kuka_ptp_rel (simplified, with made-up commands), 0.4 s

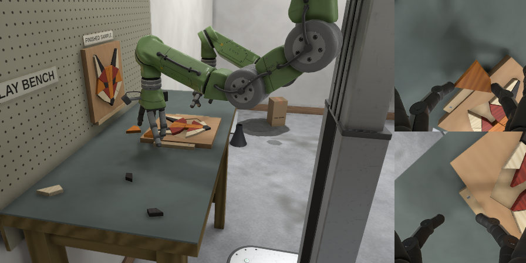R joints 14 -29 42 102 117 152 46, 357 -263 69, 0 1 -100, 55 83 1, 126, tips 18 -103 129, 18 104 128, -18 31 147, -18 -33 147. L joints -18 -13 52 68 128 136 -85, 465 76 66, 1 0 -100, 62 -78 0, 126, tips 18 92 138, 18 -102 130, -18 -16 148, -18 56 147. Torso joints 796. Base. Camera 142 894 449, 20 -90 -39, -98 -22 0

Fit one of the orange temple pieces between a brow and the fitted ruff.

R: PTP_REL {A1 13.78, A2 2.06, A3 3.82, A4 -7.61, A5 4.05, A6 -4.50, A7 -25.65}
L: PTP_REL {A1 -11.56, A2 -2.53, A3 0.96, A4 0.94, A5 0.49, A6 -0.56, A7 -5.00}
